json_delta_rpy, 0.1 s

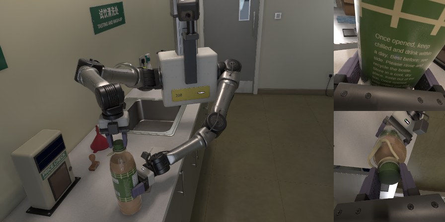R 602 -350 307, 0 0 -100, 4 100 0, 38. L 602 -350 108, 63 -77 0, -77 -63 0, 88. Base. Camera 1380 -227 777, -90 6 -43, 11 99 -8

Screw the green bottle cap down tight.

{"right": {"grip": 0.34}, "left": {"grip": 0.90}}
